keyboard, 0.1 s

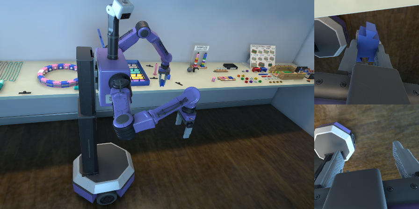R 233 687 815, 0 100 0, 30 0 -95, 94. L 164 816 1575, 0 100 0, 100 0 1, 34. Base. Camera 937, 8 56 82, 99 -14 0

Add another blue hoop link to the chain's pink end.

L> x33 B -32 0 0.0
